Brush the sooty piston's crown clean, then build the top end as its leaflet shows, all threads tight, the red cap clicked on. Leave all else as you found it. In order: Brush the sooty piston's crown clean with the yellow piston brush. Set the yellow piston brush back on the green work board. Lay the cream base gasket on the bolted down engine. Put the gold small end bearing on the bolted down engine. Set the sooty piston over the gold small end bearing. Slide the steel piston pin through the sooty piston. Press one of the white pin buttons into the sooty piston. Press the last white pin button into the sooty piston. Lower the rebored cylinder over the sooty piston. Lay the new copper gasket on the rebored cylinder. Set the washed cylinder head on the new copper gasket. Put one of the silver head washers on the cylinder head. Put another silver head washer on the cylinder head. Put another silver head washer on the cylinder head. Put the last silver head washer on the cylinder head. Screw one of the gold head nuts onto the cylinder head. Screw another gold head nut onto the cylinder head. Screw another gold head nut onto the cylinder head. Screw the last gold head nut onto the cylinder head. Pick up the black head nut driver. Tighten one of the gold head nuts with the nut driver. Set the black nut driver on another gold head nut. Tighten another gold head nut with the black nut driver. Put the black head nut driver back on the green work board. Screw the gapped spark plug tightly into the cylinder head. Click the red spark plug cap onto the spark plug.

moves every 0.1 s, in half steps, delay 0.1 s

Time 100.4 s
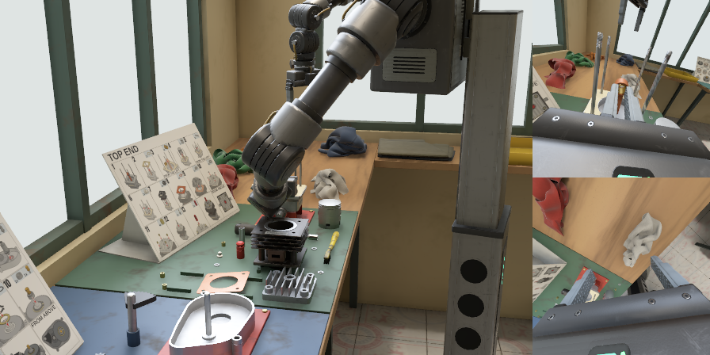C516 R531587745500600500583500556084e575488773 L511618667523500597597500477012e503573549

R533530439 L482474433496500500500
R539536426 L479450435490500503500
R544542417 L471446422473500507500e453402416
R545546411 L461462403454502511500e452380408
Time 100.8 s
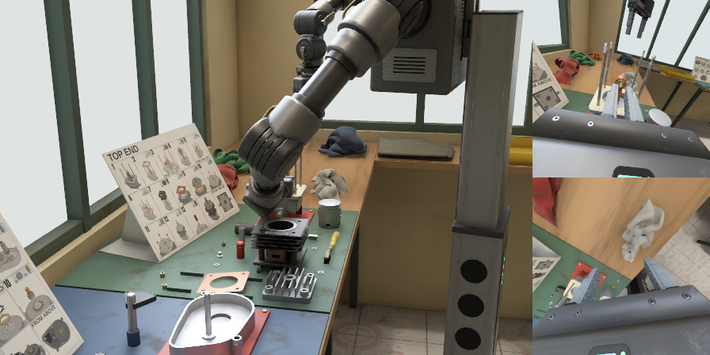C516 R536592736500600501583500556077e573491772 L508614656522503597597500478012e501567540

R541548406500498500500 L451476384444502514500e459364405
R535548403 L450480377442502513500
R528548403 L450478375442500513500
R524548402 L450478377440500513500
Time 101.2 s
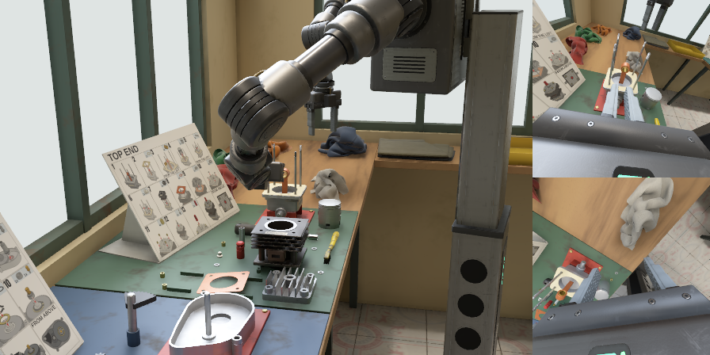C516 R544602716500600501582499557077e558501763 L499607634521539590597500477012e493539519

R518550399e418556424 L450476377440502513500
R514550399e420556412 L448476375440502515500
R506548400e426556407 L448476373440502513500
R500548399500498500500e435558404 L449474371440500513500
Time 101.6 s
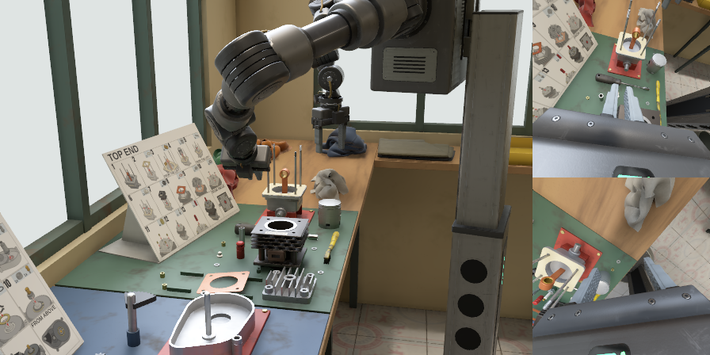C516 R547612698500600501582500557077e544512747 L490603611516571569597500477012e495521509

R494548399e443560399 L447472371440500513500
R490546400e451554400 L447472371440500513500
R485544404e461550403 L447470371440500513500
R482542409e470546410 L448468375440500513500
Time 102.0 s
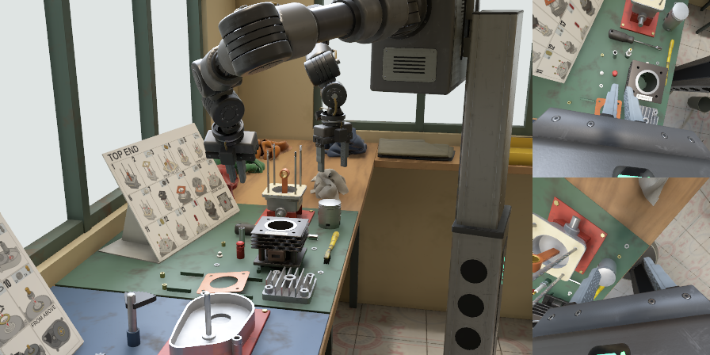C516 R546621678501600501582499558077e534523728 L481598586509592538597500477012e495511506

R483536421e479538423 L454472390446502512500
R487528438e487530442 L462476409454502511500
R491518459e493520461 L473482436469500506500e484478514
R495512473e495510475 L481488459479500506500e488478513
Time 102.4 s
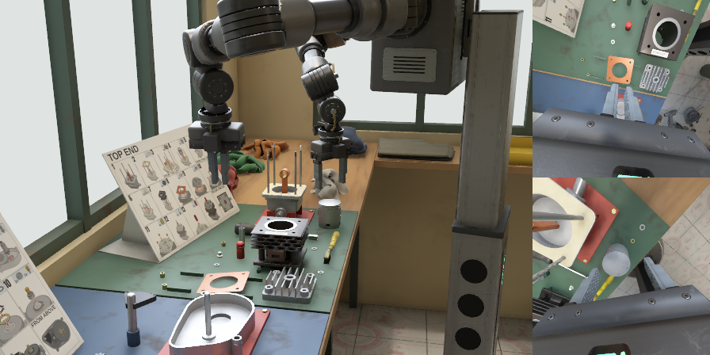C516 R544627666500600501582499558077e531528717 L474593568502599510597500477012e494508508

R497506488 L490494481488500503500
hold
hold
hold
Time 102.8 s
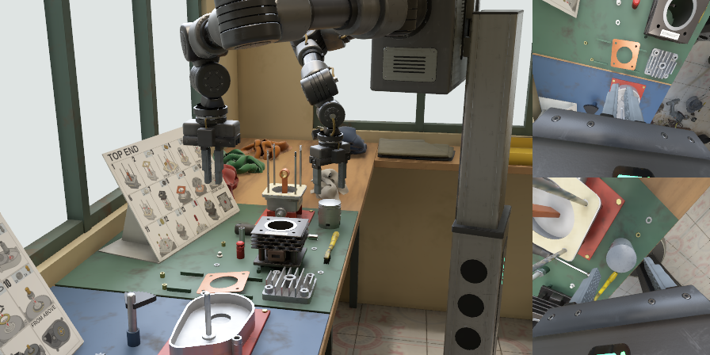C516 R543628662500600501582499558077e531530714 L471592562500600500597500477012e492505510

R500500500498504500500
R500500500498512500500
R500500500500524500500
R502498500500536502500
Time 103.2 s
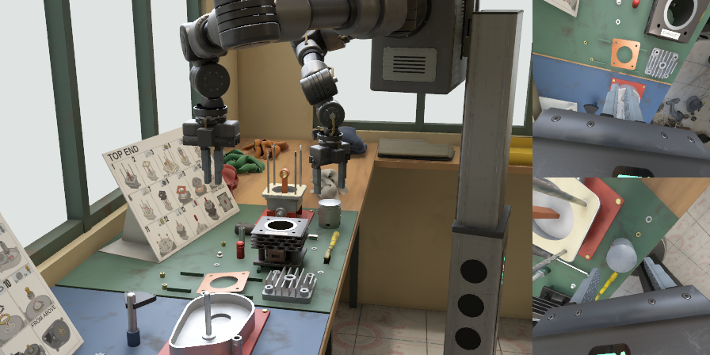C516 R543628662500600500584500554077e531530715 L471592562500600500597500477012e492505510

R502500500500552502500
R502500500500564500500
R500500500500572500500
R500498500500570500500e503508506
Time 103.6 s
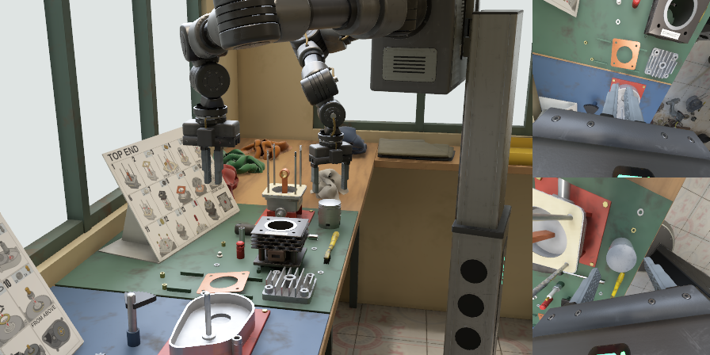C516 R543628662500600500596500528077e532532715 L471592562500600500597500477012e492505510

R502500502500562500500
R502500500500550500500
R500500500500534500500
R500500500500522500500
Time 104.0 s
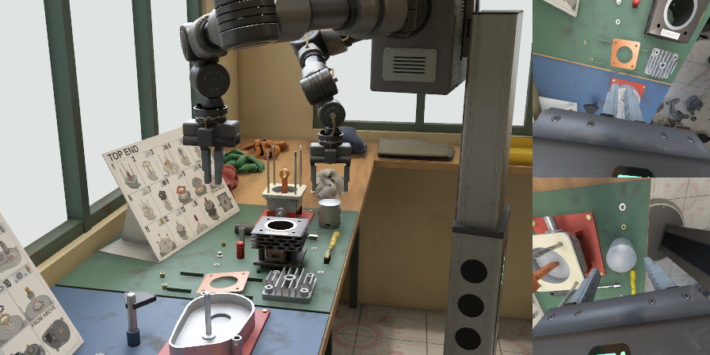C516 R543628662500600500599500484077e533534716 L471592563500600500597500477012e492505510

hold
R502500500500504500500
hold
hold
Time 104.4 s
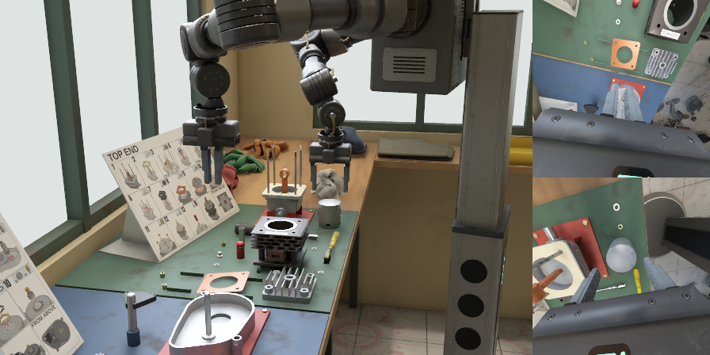C516 R543628662500600500597500477077e533534717 L471592563500600500597500477012e492505510

R500500500
R500504500
R500514500500498500500
R500526500
R500538502500498500500
R500546500500498500500
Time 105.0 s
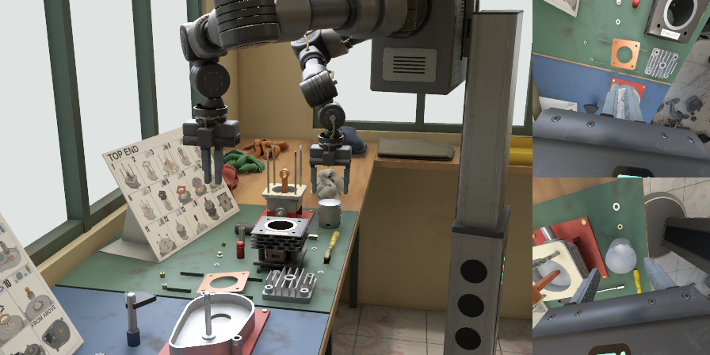C516 R543630662500600500597500478077e534536716 L471592562500600500597500477012e492505510

R500548500
R500542500
R500534500
R500522500
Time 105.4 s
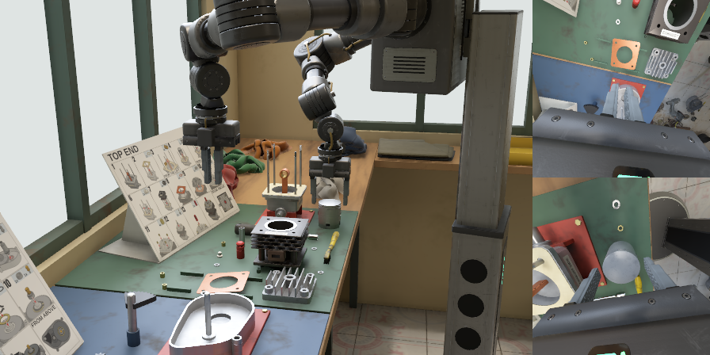C516 R543639662500600500598500479077e536542716 L471592563500600500597500477012e492505510

hold
hold
R502500500
R502500500500500500482
hold
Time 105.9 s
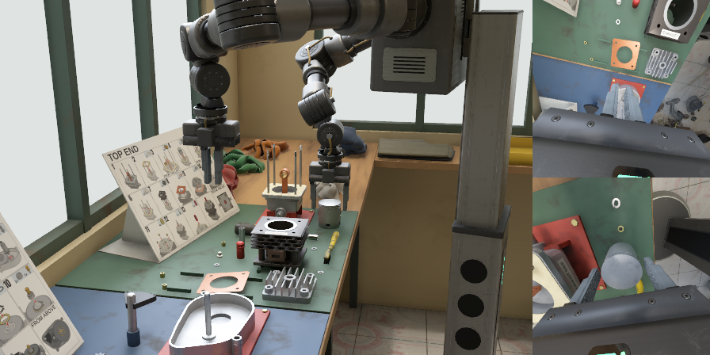C516 R543642662500600500598500479077e537544716 L471592563500600500597500477012e492505510

hold
R500500500
hold
R500500500500500500495
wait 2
R500490500e494488499
R500480500e490480501
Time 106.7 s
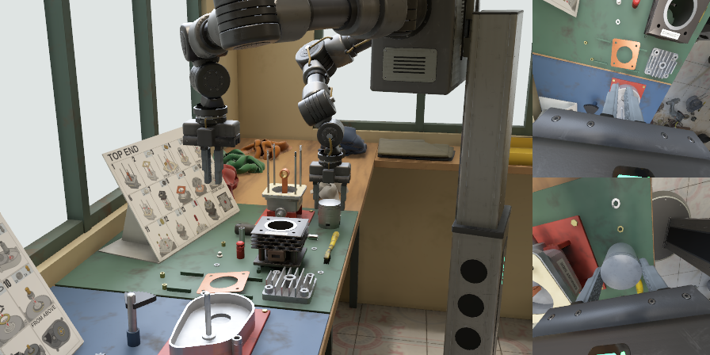C516 R543642662500600500598500479063e537544716 L471592563500600500597500477012e492505510

R496458502500494500500
R490438503500486500500
R483410504500476500500
R479396508500470500500
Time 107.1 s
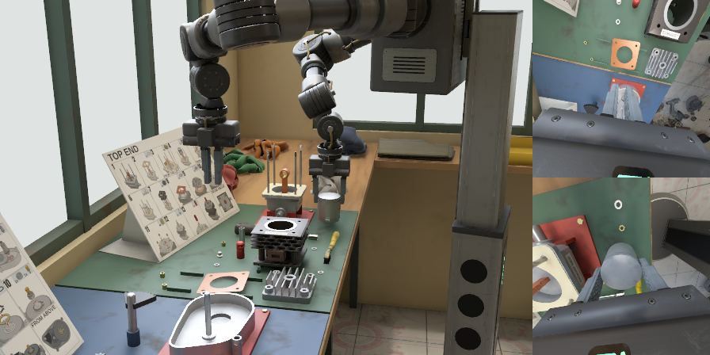C516 R542635662500600500598500482063e535539716 L471592563500600500597500477012e492505510

R475386509500464500500
R473382511500462500500e475376507
R473380509500460500500e478358501
R471380511500456500500e486358502
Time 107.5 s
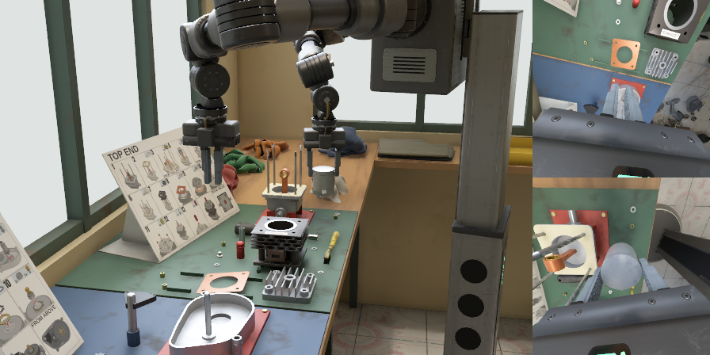C516 R537612664499600499600501507063e529513718 L471592563500600500597500477012e492505510

R469384510500454500500
R464384512500448500500
R458398515500438500500
R448416518500426500500
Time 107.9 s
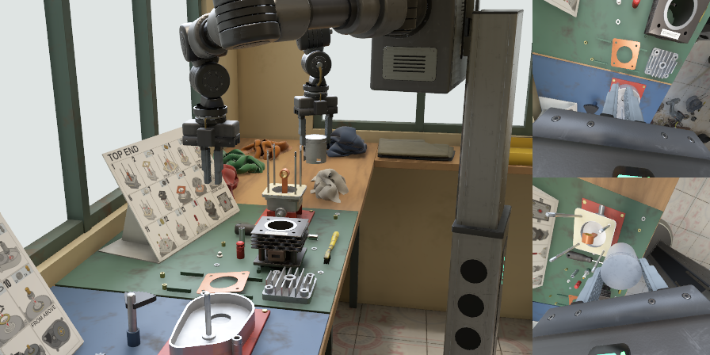C516 R531590666500600500592501538063e530492721 L471592562500600500597500477012e492505510

R441444519500418500500
R439470519500416500500
R442490517500416500500e506478501
R444500518500418502500e503484494
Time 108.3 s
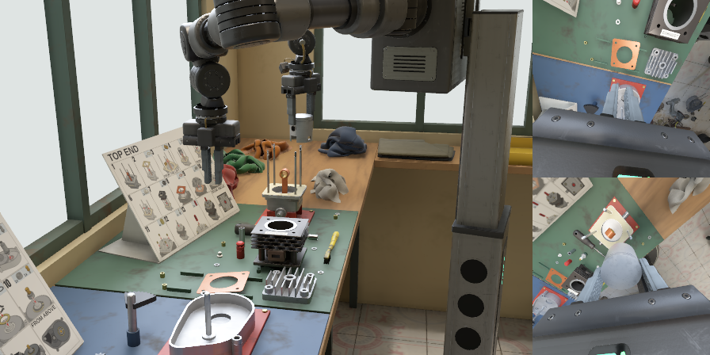C516 R522581669500600499566500575063e532486723 L471592563500600500597500477012e492505510

R456516515500434502500
R468532512500452502500
R483552506500474500500
R494562503e490560499
